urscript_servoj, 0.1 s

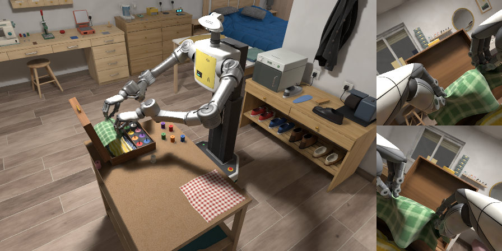R joints 48 29 -49 94 2 -56 66, 791 -57 195, 47 19 -86, 86 10 49, 0, tips 19 51 130, 25 67 135, 6 56 138, -11 54 131. L joints 64 46 -79 96 3 -49 97, 791 86 196, 47 -19 -86, -86 10 -49, 0, tips 17 -42 134, 25 -53 135, 6 -51 135, -11 -51 131. Torso joints 725. Base. Camera 1102 1227 1054, -46 -66 -59, -83 56 2
servoj([0.8313, 0.5107, -0.8630, 1.6399, 0.0377, -0.9747, 1.1582]) # right
rq_move(255) # right
set_thumb([0.019, 0.051, 0.130]) # right
set_index([0.025, 0.067, 0.135]) # right
set_middle([0.006, 0.056, 0.138]) # right
set_ring([-0.011, 0.054, 0.131]) # right
servoj([1.1247, 0.8021, -1.3745, 1.6780, 0.0459, -0.8480, 1.6975]) # left
rq_move(255) # left
set_thumb([0.017, -0.042, 0.134]) # left
set_index([0.025, -0.053, 0.135]) # left
set_middle([0.006, -0.051, 0.135]) # left
set_ring([-0.011, -0.051, 0.131]) # left
set_torso([0.725])
set_base([0.000, 0.000, 0.0000])

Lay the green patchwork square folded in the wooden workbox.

servoj([0.7914, 0.4819, -0.8463, 1.5682, -0.0952, -0.8702, 1.1976]) # right
set_thumb([0.019, 0.058, 0.127]) # right
set_index([0.023, 0.057, 0.132]) # right
set_middle([0.006, 0.045, 0.132]) # right
servoj([1.0663, 0.7474, -1.3385, 1.5892, -0.1091, -0.8145, 1.7467]) # left
set_thumb([0.021, -0.075, 0.118]) # left
set_index([0.019, -0.032, 0.126]) # left
set_middle([0.005, -0.041, 0.130]) # left
